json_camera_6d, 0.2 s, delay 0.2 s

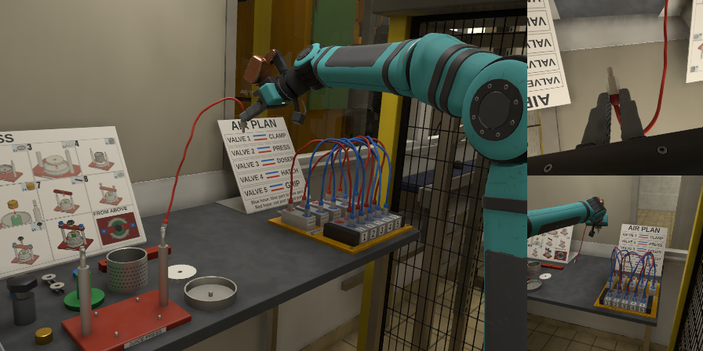R -42 -152 1104, -73 43 53, -51 17 -85, 12. Base. Camera 402, 4 -97 -22
{"arm": {"position": [-0.042, -0.152, 1.104], "rotation": [0.456, 0.885, -0.091, -0.505, 0.173, -0.845], "gripper": 0.012}, "base": [0.000, 0.000, 0.000]}

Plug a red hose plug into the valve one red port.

{"arm": {"position": [-0.005, -0.141, 1.084], "rotation": [0.310, 0.930, -0.195, -0.761, 0.120, -0.638], "gripper": 0.000}, "base": [0.000, 0.000, 0.000]}
